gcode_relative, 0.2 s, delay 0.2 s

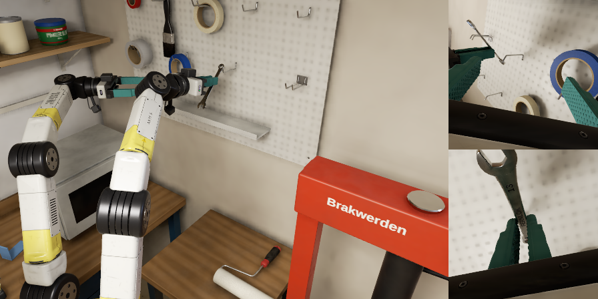R 708 36 713, 98 0 -18, 0 100 0, 12. L 625 285 664, 63 -78 0, 78 63 0, 110. Camera -158 -658 1100, 69 51 -51, 60 -80 0

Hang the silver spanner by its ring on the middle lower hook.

T1 G91 G1 X4.7 Y0.1 Z-5.9 A0.0 B-3.1 C0.0 S0.0
